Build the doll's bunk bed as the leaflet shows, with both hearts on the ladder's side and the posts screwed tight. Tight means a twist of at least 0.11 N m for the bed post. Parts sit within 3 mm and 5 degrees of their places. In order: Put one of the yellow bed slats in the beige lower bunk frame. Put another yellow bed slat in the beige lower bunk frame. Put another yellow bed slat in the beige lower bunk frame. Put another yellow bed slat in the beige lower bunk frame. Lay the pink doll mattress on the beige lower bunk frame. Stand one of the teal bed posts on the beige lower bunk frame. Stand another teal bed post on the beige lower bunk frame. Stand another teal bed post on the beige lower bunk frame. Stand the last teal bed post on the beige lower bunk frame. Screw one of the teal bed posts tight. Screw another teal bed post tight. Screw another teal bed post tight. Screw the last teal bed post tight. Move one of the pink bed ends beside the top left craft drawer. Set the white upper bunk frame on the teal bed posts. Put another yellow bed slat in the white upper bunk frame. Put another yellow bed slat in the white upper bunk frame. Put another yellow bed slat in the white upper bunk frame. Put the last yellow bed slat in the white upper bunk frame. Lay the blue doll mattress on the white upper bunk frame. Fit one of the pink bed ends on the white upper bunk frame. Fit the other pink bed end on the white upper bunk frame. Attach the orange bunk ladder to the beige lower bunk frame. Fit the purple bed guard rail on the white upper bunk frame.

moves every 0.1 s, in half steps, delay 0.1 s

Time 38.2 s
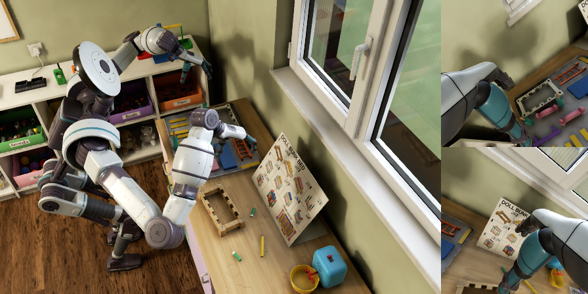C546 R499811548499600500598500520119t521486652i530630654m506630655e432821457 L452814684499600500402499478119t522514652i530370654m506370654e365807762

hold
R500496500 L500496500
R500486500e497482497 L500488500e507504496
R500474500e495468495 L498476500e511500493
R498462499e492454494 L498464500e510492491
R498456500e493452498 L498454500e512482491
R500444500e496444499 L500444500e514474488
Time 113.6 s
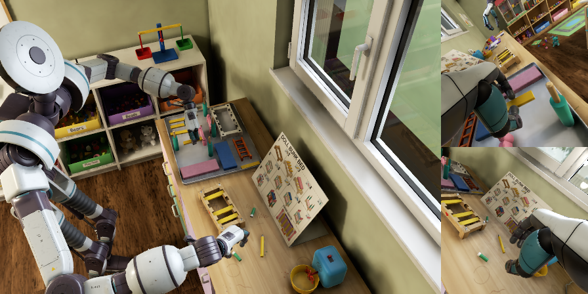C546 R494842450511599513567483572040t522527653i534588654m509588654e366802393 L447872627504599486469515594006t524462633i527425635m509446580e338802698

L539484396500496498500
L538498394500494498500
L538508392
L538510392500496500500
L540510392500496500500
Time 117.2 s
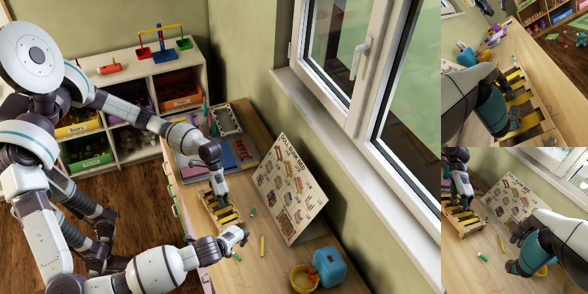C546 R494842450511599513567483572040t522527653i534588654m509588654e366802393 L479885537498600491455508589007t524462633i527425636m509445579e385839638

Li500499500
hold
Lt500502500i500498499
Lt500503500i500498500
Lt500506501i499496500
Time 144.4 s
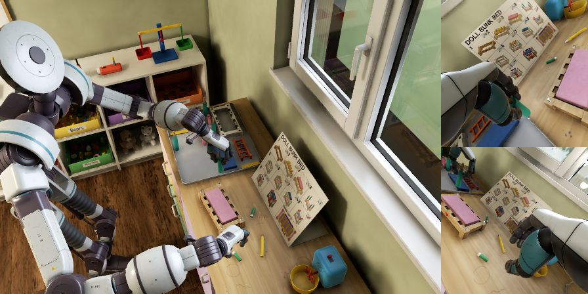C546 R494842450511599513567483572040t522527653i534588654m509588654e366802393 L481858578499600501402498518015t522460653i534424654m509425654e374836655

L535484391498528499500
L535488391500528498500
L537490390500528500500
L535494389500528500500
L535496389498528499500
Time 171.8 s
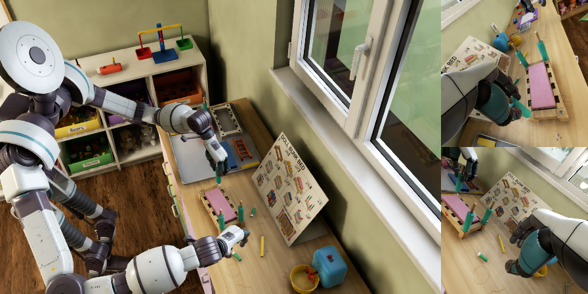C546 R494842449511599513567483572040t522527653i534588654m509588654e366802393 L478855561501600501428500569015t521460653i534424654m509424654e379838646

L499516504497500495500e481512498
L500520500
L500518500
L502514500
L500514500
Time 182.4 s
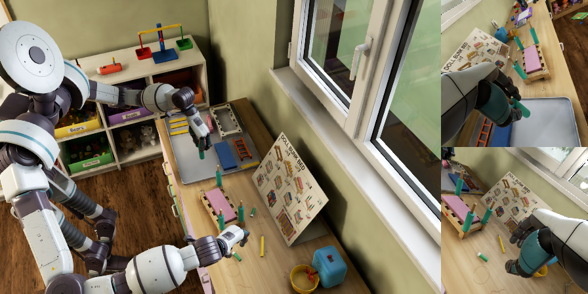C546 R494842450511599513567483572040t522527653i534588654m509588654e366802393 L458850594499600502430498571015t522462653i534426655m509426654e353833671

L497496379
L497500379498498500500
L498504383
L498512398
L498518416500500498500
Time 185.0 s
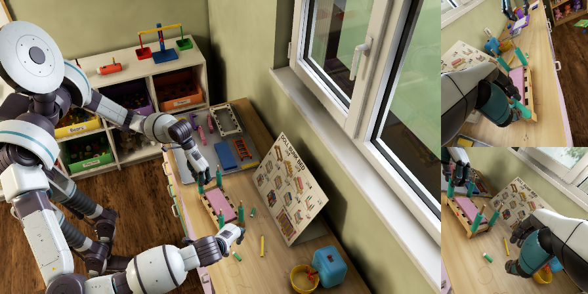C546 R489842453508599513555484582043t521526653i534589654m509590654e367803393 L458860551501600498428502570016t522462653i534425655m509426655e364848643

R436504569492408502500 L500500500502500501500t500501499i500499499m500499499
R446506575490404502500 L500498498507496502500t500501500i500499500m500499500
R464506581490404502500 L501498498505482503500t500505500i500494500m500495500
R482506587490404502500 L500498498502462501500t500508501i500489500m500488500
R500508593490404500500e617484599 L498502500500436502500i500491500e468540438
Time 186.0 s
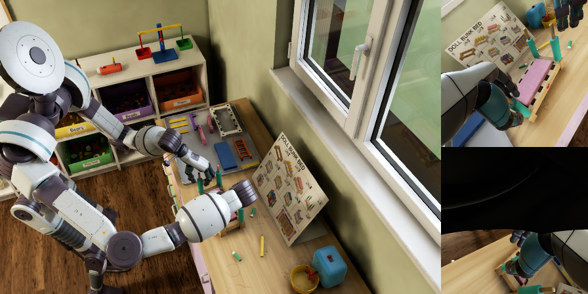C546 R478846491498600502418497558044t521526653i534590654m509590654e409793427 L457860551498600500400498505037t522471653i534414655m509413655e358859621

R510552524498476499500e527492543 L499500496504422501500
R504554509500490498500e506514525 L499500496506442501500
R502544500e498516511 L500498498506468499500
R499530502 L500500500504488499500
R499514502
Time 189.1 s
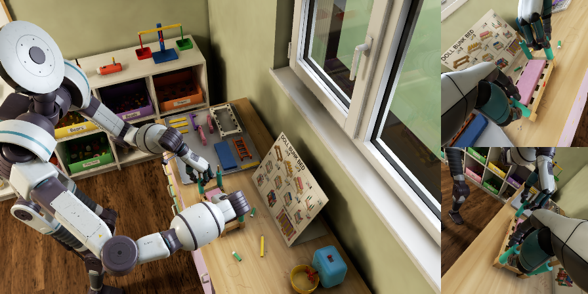C546 R481860496497600498472501596015t521541653i533576654m508576653e401795417 L457860551499600502406499533015t522460653i534425654m509424654e360855630

R496498501503592497500t502514496m500495498e432498432 L502500501496592501500
R497496503503588497500i499495498 L502500500497588503500
R497496503503582497500t502513496e447506459 L502500500497584503500
R497498503503580497500e444546481 L502502500497582503500e557460515
R497498505501580498500e441584504 L502502500499582502500
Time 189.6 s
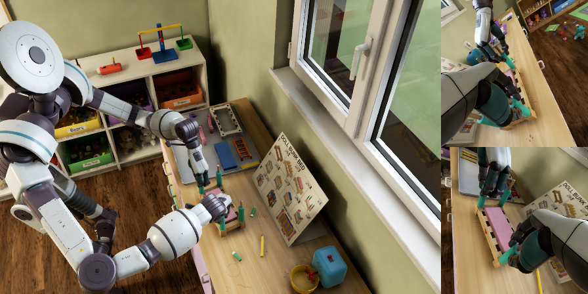C546 R481860496498600499547502588015t521541653i533576654m508576654e386795403 L457860551500600502456498590015t523460653i534425654m509424654e372841648

R497498505501584498500t502516495i499493498m500493497e443610528 L502502500499584502500
R499496502500590498500e454602540 L502500500499590502500
R499498502500594498500t503517495 L501502498499594502500t499488497
R501496504498596499500 L503502497500596502500
R501498504498596499500t503516495 L503502497500596502500
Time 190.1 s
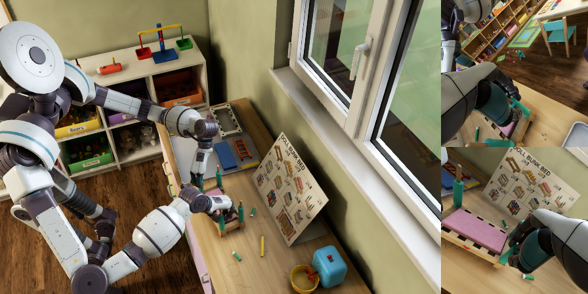C546 R481860497498600501594502534015t521541652i533576654m509577654e375816409 L458860552500600501528499596015t523460653i534425654m509424654e389832645

R500498502498598499500e521556579 L501502496500596502500e589438460
R500498502498592499500e531542579 L501502496502592501500t498489497e594412479
R501496504496574499500e538522565 L501502496502576501500e586406491
R501498504496552501500t502514495 L501502498502554501500t498490497e562426493
R499498502496528501500 L500502500500528502500
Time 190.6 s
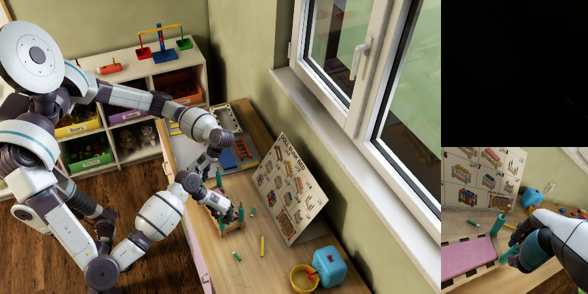C546 R481860497499600501591501459015t521541652i533576654m509577654e379828425 L458860551500600500587500549015t523460653i534425654m509424654e410816639

hold
Rt503516495
Rt503518495i499492498m500492497
L500502498
Rt503516495 Lt498492498i499504499m500504499
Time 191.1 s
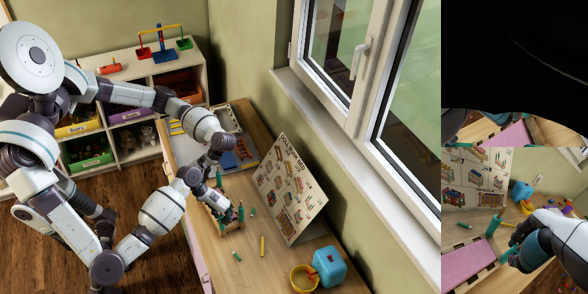C546 R481860497499600499585500448015t521541652i534576654m509577654e381829429 L458860551499600500592500538015t522460653i534425654m509424654e413811638

R500498502t501507498i499497499m500496499 Lt499496499i500502499m500502499e505492503
R500496502t500499500i499500500m499500500 L500500498t500501500i500499500m500499500e508484506
Ri500501500m500501500 L500500500e508480508
Rt500499500 L500500502i500499500m500499500e508480508
R500498498500486500500i500501499m500500499 L500500502500484500500t500500499i500499500m500499500e498490517
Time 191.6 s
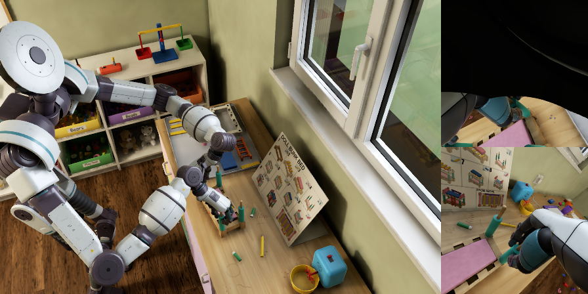C546 R481860497499600499585500448018t521540653i534578654m508579655e382829429 L458860551499600501592500538018t523462653i534423654m509423654e415809639

R500500498500466500500t500498500i500502500m500501499 L500500502500464500500t500502500i500498500m500498500e479512526
R500500498500436500500t500493500i500506500m500505499 L499500502500436500500t500506500i500493500m500494500
R498500500502412500500t500491500i500506501m500508500 L499500502500414500500t499508500i500492500m500491500
R498498499502398500500e472438408 L499500504500398500500t499506500m500494500
R498498499504394499500t500497500i500503500m500502500 L499500502498394499500
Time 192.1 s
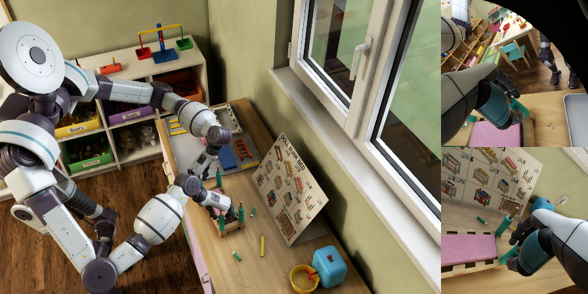C546 R481860497499600498600501493031t521532653i534583654m509585654e378824419 L458860551499600502565499576032t522468653i534416654m509415654e408811647

R499500496504400499500m501500501 L499500502498398499500
R501500498504408501500i500501500 L499498502497408497500
R503500497504414501500 L500498500497414497500
R504500499504416501500e532436480 L500498500498416499500
R501502498502418501500e548422484 L498500500498416499500
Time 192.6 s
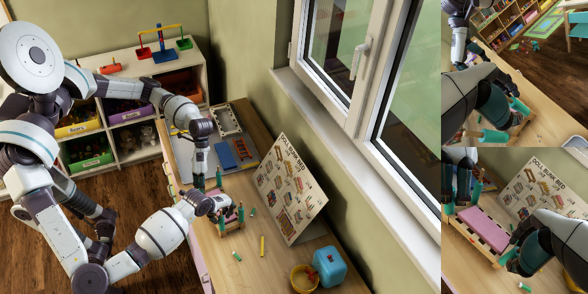C546 R481860497499600499573502568035t521531653i534585654m509586655e378809405 L458860552499600502488498599035t521470653i534415654m509414654e392815663

R503500495502418501500 L498498500497418497500
R501502498502416501500 L498500499499416496500
R502502501503414503500 L500498498500414498500
R504500501500406502500e568492562 L500498498500406498500
R502502501499398502500 L500500500501398498500
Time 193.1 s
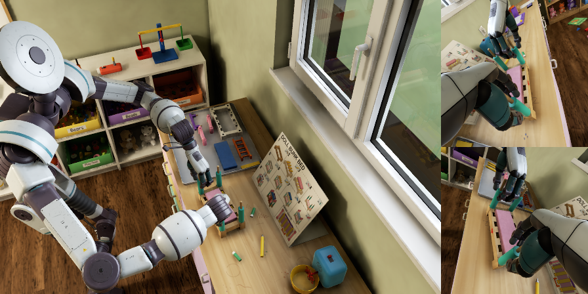C546 R481860496500600500510500599035t521531653i534585654m509586655e389799408 L457860551498600500425498567035t521470653i534415654m509414654e382822665

R502502501499394502500 L500500498501394498500
R502500501499394502500 L500498498503392497500
R502500501499392502500e583470595 L500500498504392499500
R501500504497396503500 L499498496504396499500
R501498504497414503500 L499498496504414499500
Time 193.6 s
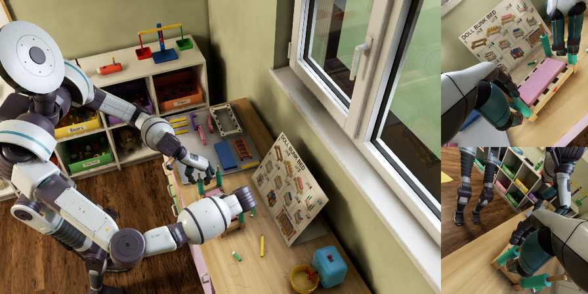C546 R481860496499600501428499569035t521531653i534585654m509586655e407796427 L458860551498600499402498482035t521470653i534415654m509414654e377841644

R499500502497438503500 L500500498506438499500
R500500500496468501500 L500500500506466501500
R500500500496488501500
R500500500
hold
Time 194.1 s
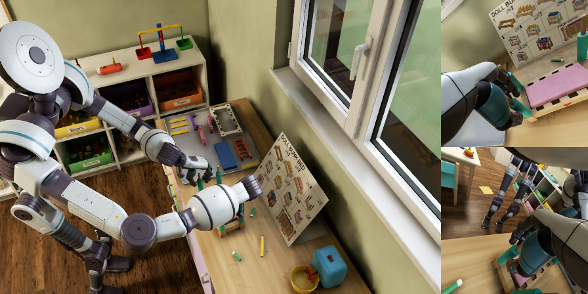C546 R482860496498600500408498539035t521531653i534585654m509586655e415792438 L458860551499600500415499448035t521470653i534415654m509414654e378848626

hold
hold
hold
R498500499
hold
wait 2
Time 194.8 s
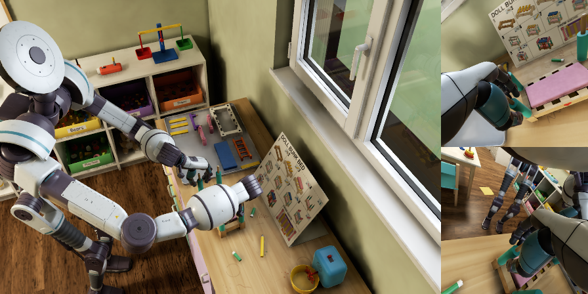C546 R481860496498600500408498539035t521531653i534585654m509586655e415792438 L458860551499600501415500448035t521470653i534415654m509414654e378848626

R501502498t500501500i500498500m500497500 L499500496500500498500t500498500i499502500m500501500
R503502495500500498500t500505500i500495500m500494500 L498500492t500495500i499505500m500505500
Rt500508500 Lt500492500i500508500m500508500
Rt500505501i500495500m500494500 Lt500497500i500504500m500506500
Rt500503500i500495500m500494500 Lt500498500i500505500m500504500
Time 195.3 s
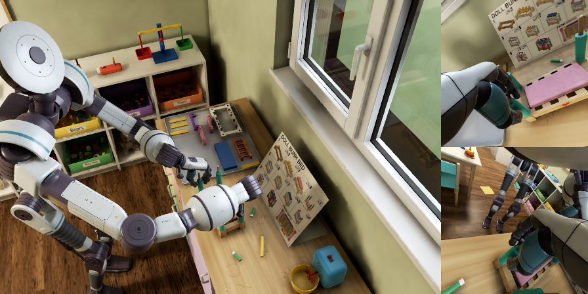C546 R482860496499600499408499539024t521536653i534581655m509581655e415792438 L457860550500600501415500448023t522464653i534420655m509420654e378848625

Rt500503500i500495500 Lt500498500m500503500
Rt501505498i500498499m499497498 Li500503500
R500500500500502500500t501513496i499495498m499494497 L500500500500504500500t500497500i500501500
R500500500500518500500t501514496m499494497 L500500498500518500500i500502499
R500498500500538500500t501515496i499494498m500493497e483506471 L500500500500538500500t501487497i499507498m500506498e501480553
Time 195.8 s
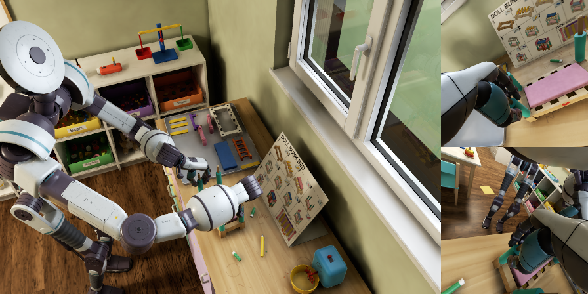C546 R482860496499600499408499540016t521539652i533576654m509577654e415792438 L457860550500600501414500449019t522462653i534423655m509423654e378848626

R498498500500564500500t501515496m500493497 L500500500500564500500t502480494i498510497m500510496
R498498499500584500500t502517495i499493498m500492497 L500500502498584500500
R498498499502594500500t502519494i499492498m499491496e437522419 L499500502498594500500t502480493i499510497m500510496e493442617
R500498498501596498500t502521493i498491497m499489496 L500500502498596500500t501483495i499509498m500509497
R500498500501596498500 L500500502496596501500t501485495i499508498
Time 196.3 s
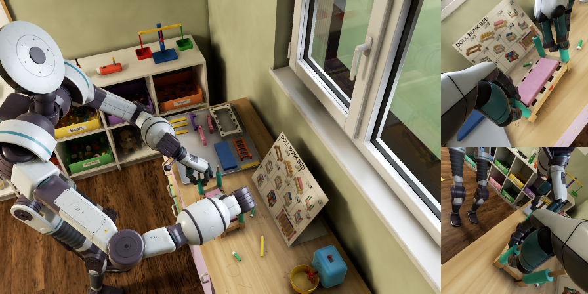C546 R481860495498600498449501586015t521540652i534576654m509576654e407796426 L457860550500600502400499509014t522460653i534426654m509424654e378840645

R498498500503596497500t502519494m500490496e425514419 L500500500496596501500t500486496i498507498m499508497
R498496500503596497500t502518495i499492498m500491497 L500500502496596501500t500489497i499505499m499506498
R498496499503596497500t502517495i499493498m500492497 L500500502496596501500t500491497i499504498m500505498
R498496500503592497500t502516495 L502502501497592503500t500492498i499503499m500504499
R499496502503590497500t502513496i499495498m500493497e436534466 L502502501497588503500t499494498m500503499
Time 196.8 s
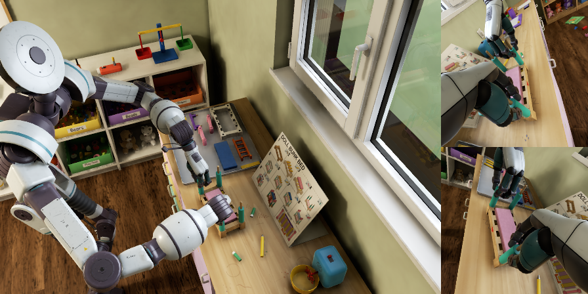C546 R481861495497600498528503596015t521540653i534575654m509576654e390798408 L457860550500600502439499579015t522461653i534426654m509424654e382822665

R499494502503588497500t502512497i499495499m500494498e433574496 L502502501497588503500t499493498
R499496502503590497500t502510497i499496499e430610525 L504502499499590502500t499491498m500504498
R500496500501592498500m500495498e443602538 L504502499499592502500t499490498i500504499
R500498500500592498500t501509498i499496499 L504502499499592504500t499489497
R502496501497594497500i499497499 L503502497501592504500
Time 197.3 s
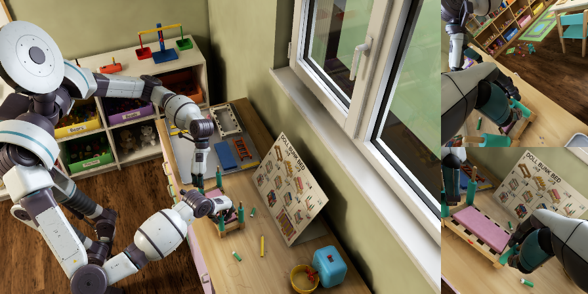C546 R481861496497600501587502549016t521540653i534576654m509577654e375815408 L457860551500600500511500599015t522461653i534426654m508425654e394812664

R503496503498594499500t501508498 L503502497500594502500
R502496501498596499500m499495498 L503502497502596501500t499491498
R500496502498596499500m499496498e524552583 L501502498502598501500
R500496502496586499500t501508498e534532572 L501502496502586501500
R502496501496568499500e536516557 L501502496502568501500
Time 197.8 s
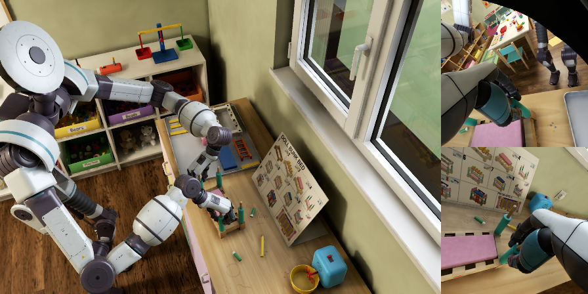C546 R481861496498600502596502471016t521540653i533576654m509577654e374830423 L458860551500600500580500561015t522461653i534426654m508424654e409809647

R502494501496542499500t502508498 L501502498502542501500t499492498i499503499
R499496502498520500500t502509498 L500502498502520501500m500504499
Rm500495499 Lt498493498
Rt501506498i500497499m500497499 Lm500503499
Lt498494498i499503499
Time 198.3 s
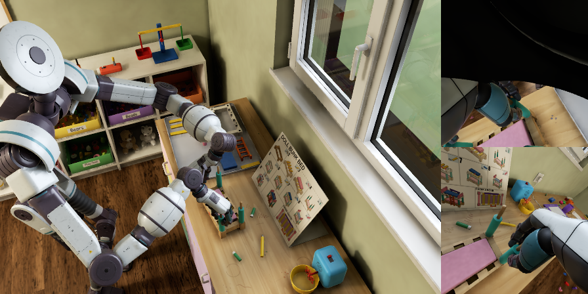C546 R481860496499600501585501448016t521540653i533576654m508577655e379833431 L458860550499600500592501539015t522461653i534426654m508424654e415807639

Rt501504499i500498499m500498499 Lt499495499i499502500m500502500
Rt500501500i499500500m500499500 Lt500499500i500501500m500501500
R500496502t500500501m500501500 Lt500501500i500499500m500499500
Rt500499500i500501500
R500498500500496500500i500501500 L500502500502496500500i500499500m500499500
R498500499500478500500t500499500m500500499 L500500502500478500500t500501500i500499500m500498500
R498500499500454500500t500497500i500503500m500503499 L500498502500454500500t500503500i500496500m500496500
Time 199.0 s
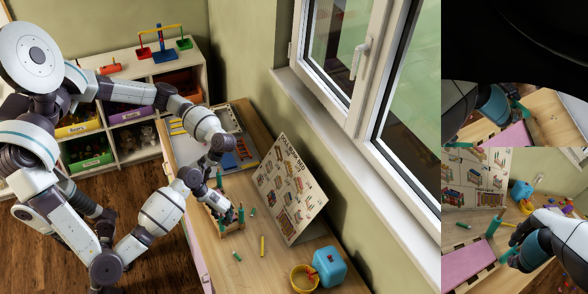C546 R481860496499600500586501448019t520539653i534578654m508579655e379832431 L458860550499600501592501539019t522463653i534424655m508423654e416807639

R498500500500426500500t500493500i500507500m500507499e475460424 L499500502500426500500t500507500i500490500m500492500
R498500500500406500500t501493500i500507500m500508500 L498500500500406500500m500492500
R499498496502396500500m500504500 L499500502500396498500m500495500
R499500496504394499500 L499498502498396499500t499501500
R501500496504400499500t500499500 L499498502498400499500m501500500
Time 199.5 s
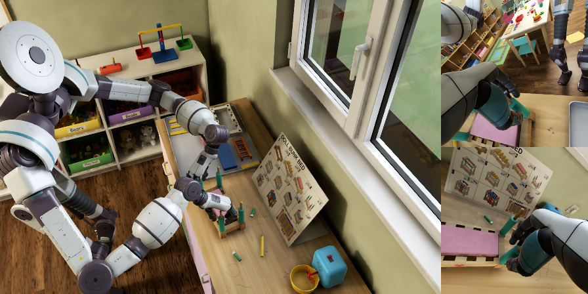C546 R480860496498600498600502509034t521531653i533585654m508587654e375823415 L458861550498600502551499586035t522470653i534415655m508414654e404811652

R501500498504408499500 L498498500496406499500
R501500498504412501500 L498498500497412497500e443508553
R501500498504414501500e540434480 L498498500497414497500
R503500497502414501500e557422488 L500498500497414497500
R505500497502414501500 L498498499498414499500
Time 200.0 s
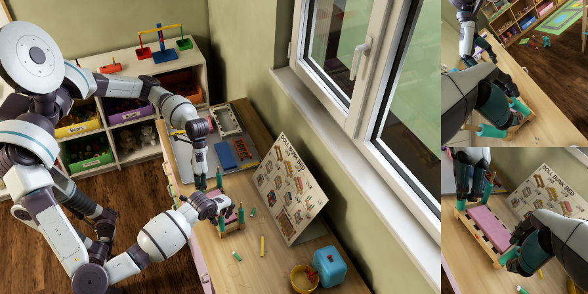C546 R480860496499600498562502578035t521531653i533586654m508586654e379809405 L458860551498600502474498596035t521470653i534414655m509414654e390814666

R504502499502412501500 L498500499500412498500
R502502500501406504500 L500500498500406498500
R504500499499400502500e578484567 L500500498501398498500
R502500501499394502500 L500498498501394498500
R502502501499392502500 L500498498501392498500
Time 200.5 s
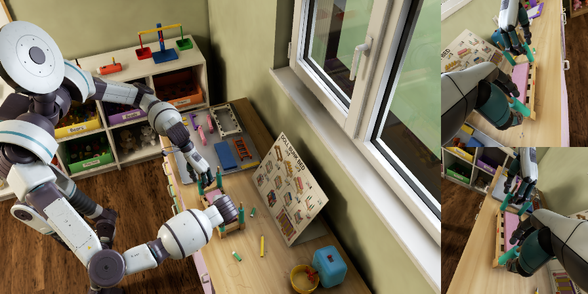C546 R481860495500600499489501599035t521531653i533586654m508586654e394801414 L457860550498600500413498550035t521470653i534414655m509414654e381826662

R502500501499392502500 L501498498503394497500
R502500501497394503500e576466591 L500500498504394499500
R500498502497410503500 L499498496504410499500
R500498502497430503500 L497500497506430499500
R500500502497460503500 L498500499506458499500e513516443
